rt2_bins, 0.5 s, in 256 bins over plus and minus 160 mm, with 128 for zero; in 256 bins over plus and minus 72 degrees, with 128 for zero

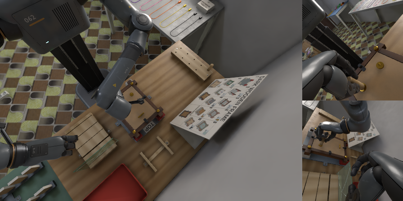R 541 -259 247, 1 1 -100, 49 87 1, 9, tips 17 28 108, 25 64 109, 6 44 75, -13 40 66. L 480 2 118, -2 -3 -100, 96 -27 -1, 8, tips 17 -34 123, 25 -58 124, 6 -59 125, -14 -43 57. Base. Camera 751 -66 805, -22 26 -94, 68 73 4

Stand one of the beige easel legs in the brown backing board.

0 128 128 128 128 128 128 232 128 128 128 128 128 128 128 128 128 128 128 128 127 128 129 130 126 165 215 128 141 131 129 120 130 128 118 131 128 128 128 128 128 128
